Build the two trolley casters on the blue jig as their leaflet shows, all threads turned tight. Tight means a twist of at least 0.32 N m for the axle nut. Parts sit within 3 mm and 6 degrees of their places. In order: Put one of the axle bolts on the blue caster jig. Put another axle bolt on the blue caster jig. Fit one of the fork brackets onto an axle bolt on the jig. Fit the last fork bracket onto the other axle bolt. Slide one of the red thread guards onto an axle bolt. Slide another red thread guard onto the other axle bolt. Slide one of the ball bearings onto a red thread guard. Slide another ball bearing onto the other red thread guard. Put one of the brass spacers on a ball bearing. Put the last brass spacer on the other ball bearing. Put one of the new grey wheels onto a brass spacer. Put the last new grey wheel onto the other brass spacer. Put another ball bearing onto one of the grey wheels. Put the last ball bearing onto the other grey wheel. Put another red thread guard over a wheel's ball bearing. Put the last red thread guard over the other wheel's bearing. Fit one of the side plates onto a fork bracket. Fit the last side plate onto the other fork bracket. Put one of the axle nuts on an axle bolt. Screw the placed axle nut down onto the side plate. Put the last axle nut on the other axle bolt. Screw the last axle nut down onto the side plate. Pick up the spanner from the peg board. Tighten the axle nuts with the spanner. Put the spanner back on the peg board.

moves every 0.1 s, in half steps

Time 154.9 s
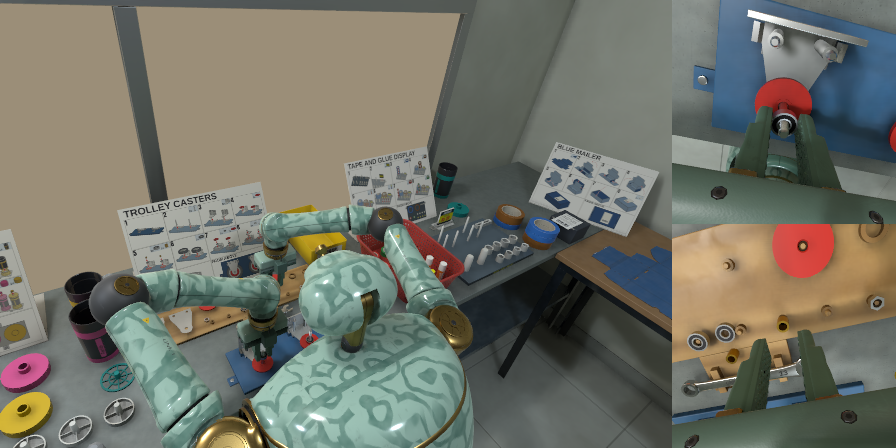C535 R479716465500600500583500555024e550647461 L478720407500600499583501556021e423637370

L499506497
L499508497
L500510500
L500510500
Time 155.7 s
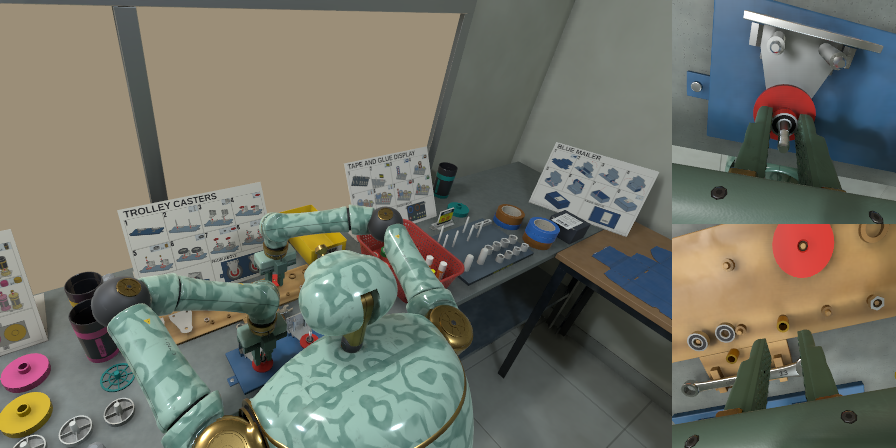C535 R479716465500600500583500555024e550647461 L478724407500600499583501556021e422640372

L501510498
L501510498
hold
L501502498
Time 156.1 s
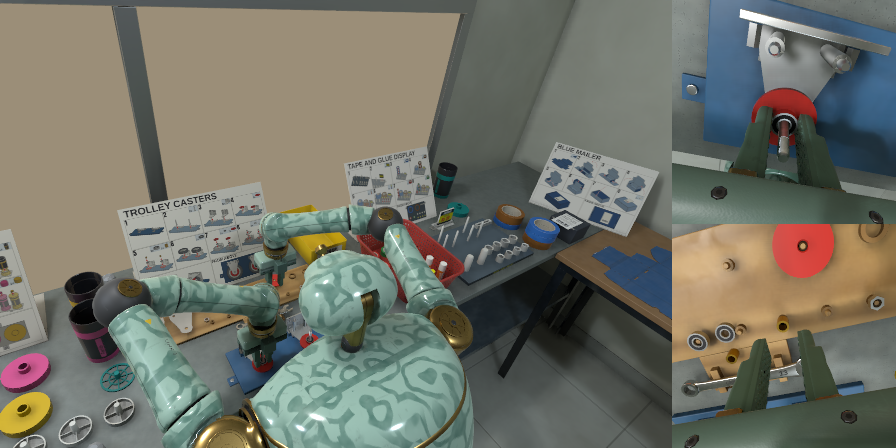C535 R479716465500600500583500555024e550647461 L478726407500600500583500556021e422641372

hold
hold
L500500500
hold
hold
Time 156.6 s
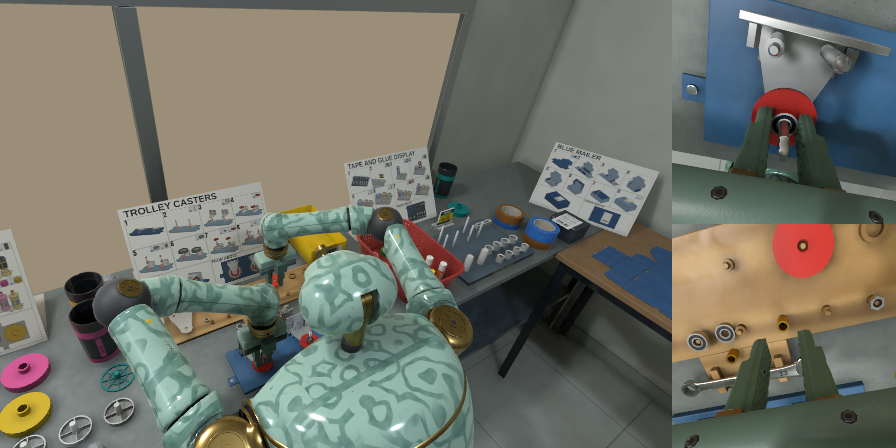C535 R479716465500600500583500555024e549647461 L478726407500600499583500556021e422641372

hold
hold
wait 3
R498516499 L501500498500500500510
R498532499 L501496498500500500507
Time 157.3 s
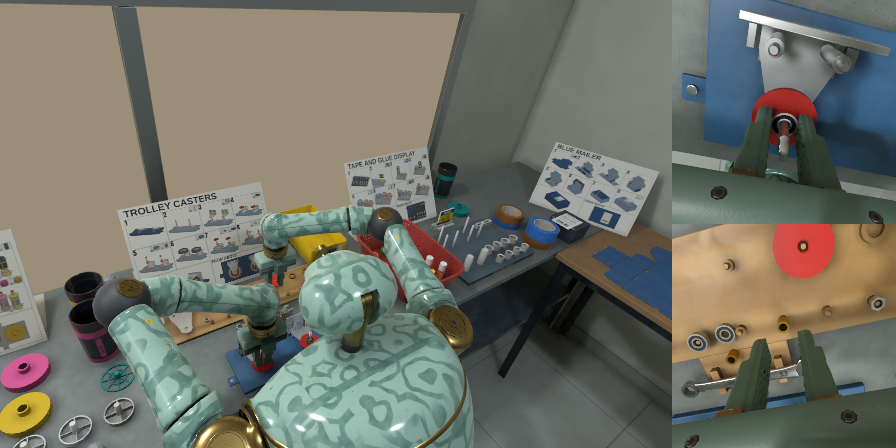C535 R478717465500600500583500555024e549648461 L478726407500600499583500556023e422641372

R500540500 L500480500
R501540498 L500458500
R501536498 L501430498
R501530498 L497410497
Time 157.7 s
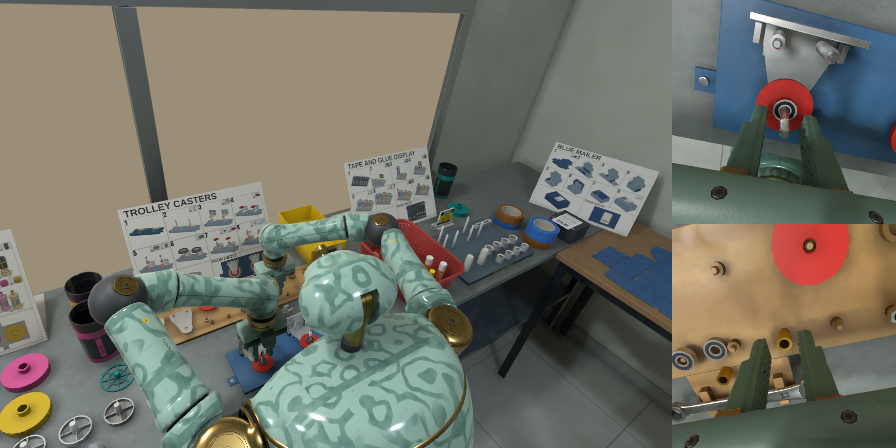C535 R478726465500600500583500555024e548653461 L478717407500600500583500556028e422636369

R500516500 L479406498
R501506498500500500476 L455418494
L426440490
L407462489
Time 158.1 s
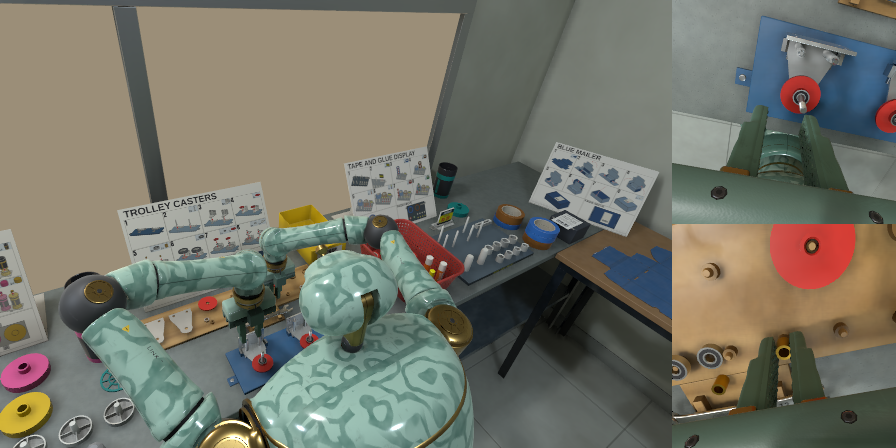C535 R478728465500600500583500555012e548654462 L469700406500600500583500556028e418628357

L397474487
L395476486
L397476487
L405476488499500502496
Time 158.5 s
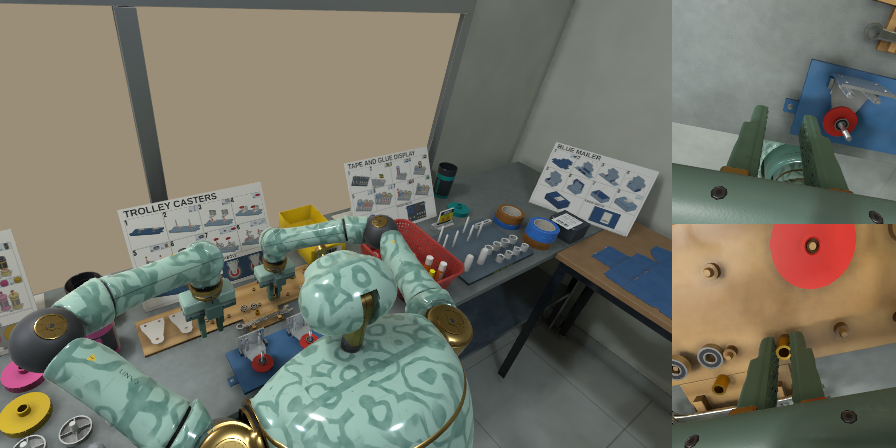C535 R478728465500600500583500555012e548654462 L446694403501600500583500556028e410631341

L424482489
L449488491
L474494495
hold
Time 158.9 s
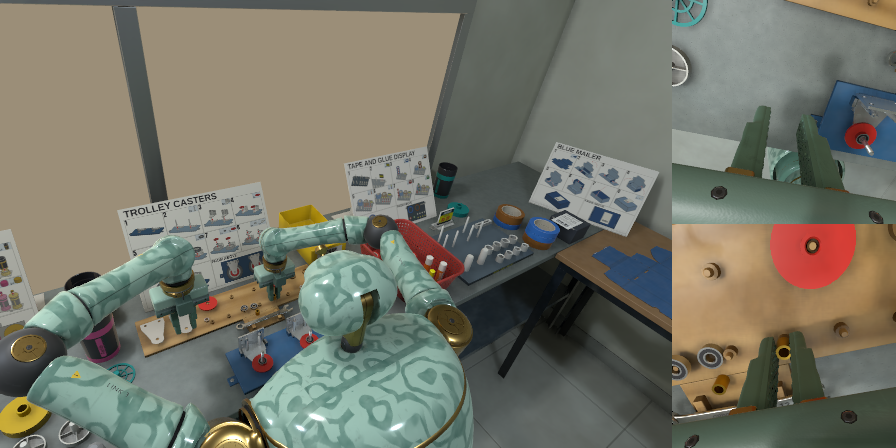C535 R478728465500600500583500555012e548654462 L434691402500600500583500556024e407633335

hold
L500498500
R500496500
R500482500
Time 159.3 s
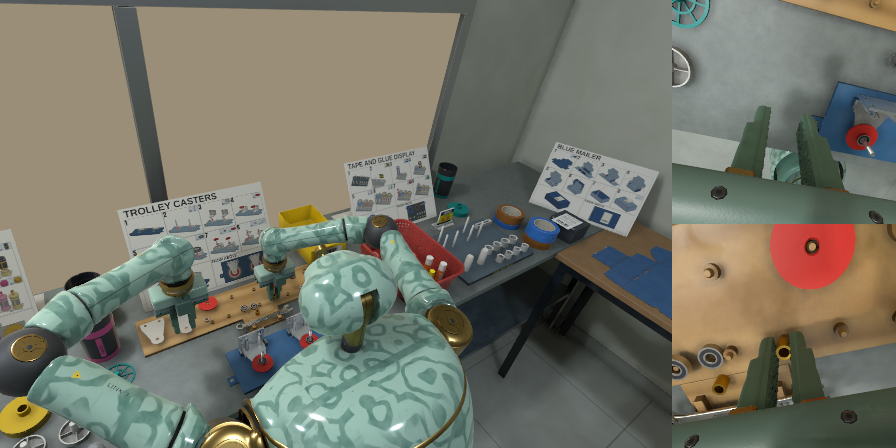C535 R478728465500600500583500555012e548654462 L434691402500600499583501556024e407633335

R501466498
R501446498
R503430497
R515422480
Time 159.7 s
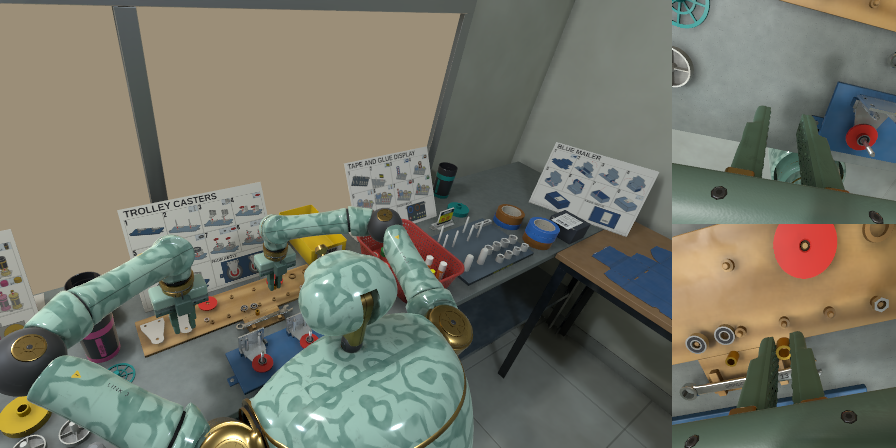C535 R479715464500600500583500555012e549648461 L434691402500600499583501556024e407633335

R530428461
R547456440
R559484423
R566500417
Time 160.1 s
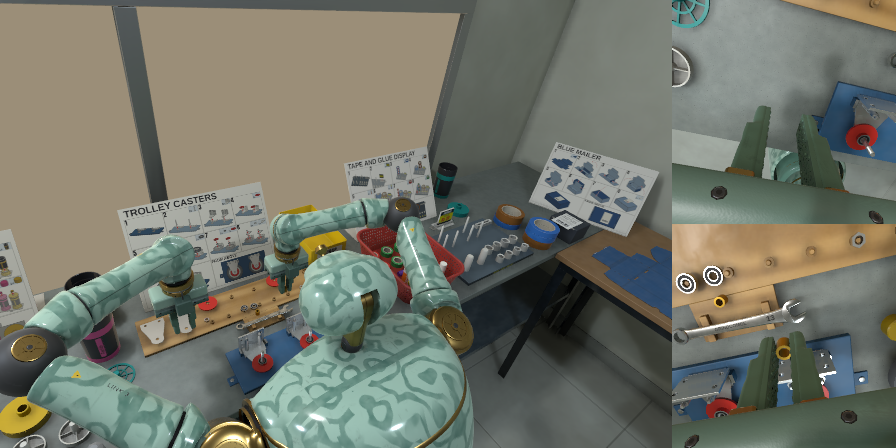C535 R489707451499600501583500555012e558639461 L434691402500600499583501556024e407633335

R567502415
R567502415
R563504418
R555506428
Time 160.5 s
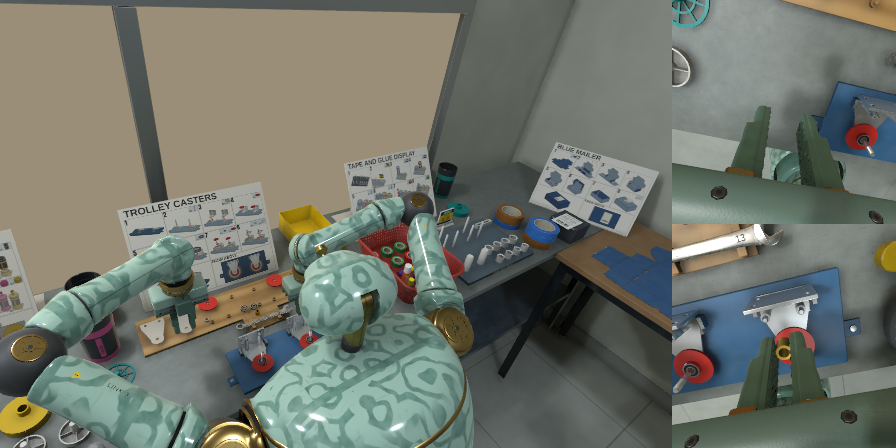C535 R503708433500600501583500555012e566633460 L434691402500600499583501556024e407633335

R545510441
R530520461
R515528480
R506520492
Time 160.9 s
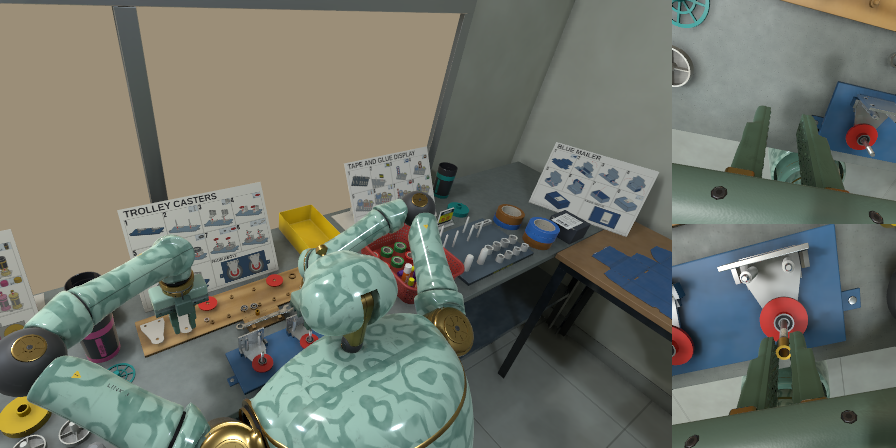C535 R508712426500600500583500555012e567633460 L434691402500600499583501556024e407633335

hold
hold
hold
hold
R501504498
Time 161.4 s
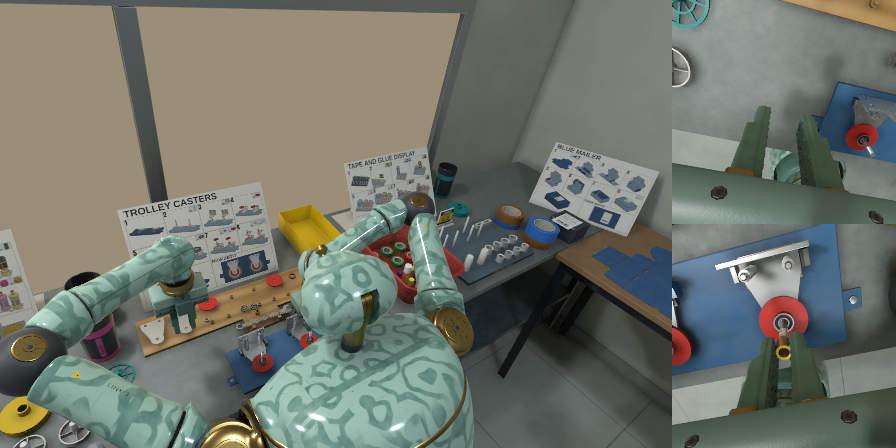C535 R508713426500600500583500555012e567634460 L434691402500600499583501556024e407633335

R502510496
R502510496
R500508500
R500506500
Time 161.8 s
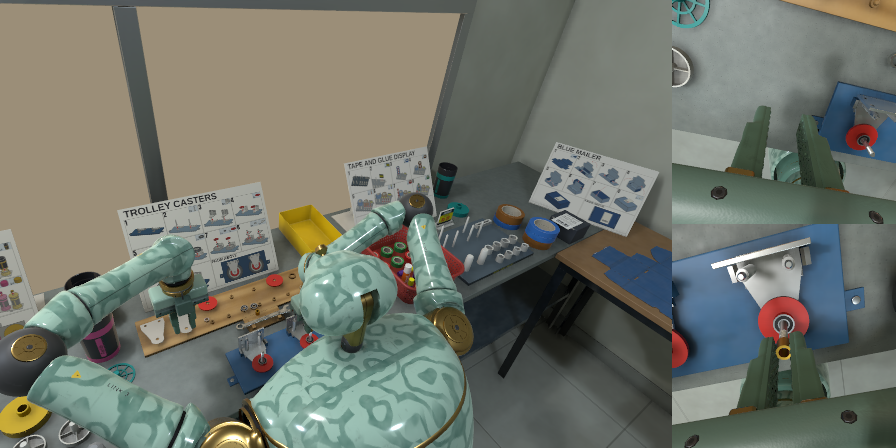C535 R508715426500600500583500555012e566635461 L434691402500600499583501556024e407633335

R501504498
R501502498
R500502500
R500504500
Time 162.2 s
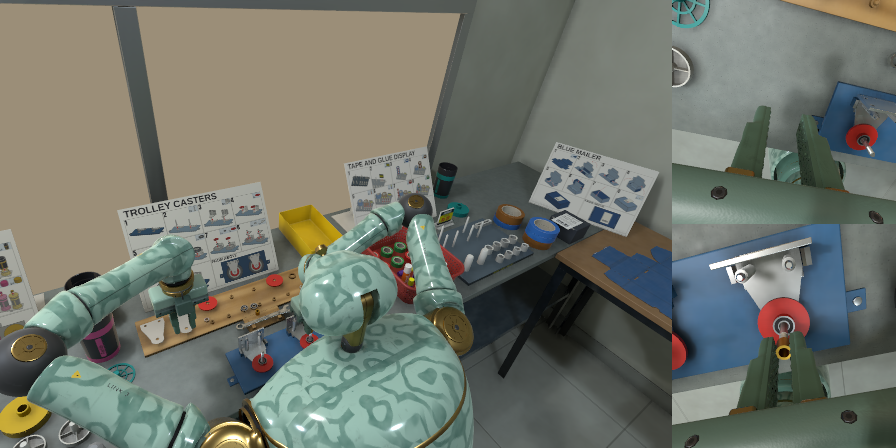C535 R508716426500600500583500555012e566635461 L434691402500600499583501556024e407633335

R501504498
R503506499
R502508501
R500510500
